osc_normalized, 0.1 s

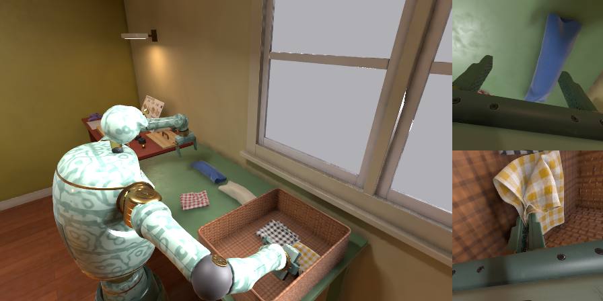R 524 -510 31, 71 1 -70, 70 1 71, 6. L 552 369 166, 14 0 -99, 99 1 14, 103. Base. Camera -69 -872 819, 54 73 -43, 80 -60 0

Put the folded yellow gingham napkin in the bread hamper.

[0.016, -0.001, 0.024, -0.001, 0.010, -0.001, 0.32, 0.000, 0.000, 0.000, 0.000, 0.000, 0.000, -0.87, 0.000, 0.000, 0.000]
